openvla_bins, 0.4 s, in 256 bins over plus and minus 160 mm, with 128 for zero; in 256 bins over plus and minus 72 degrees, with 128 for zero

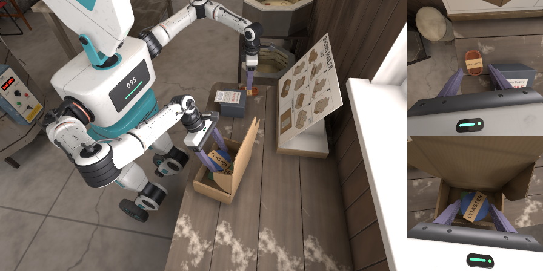R 55 85 894, 46 69 55, -45 72 -53, 87. L 223 -267 1205, 7 61 79, -9 79 -61, 75. Base. Camera 1634, -7 -61 -79

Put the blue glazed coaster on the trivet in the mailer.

142 153 164 128 128 128 153 128 128 128 128 128 128 150 128 128 128
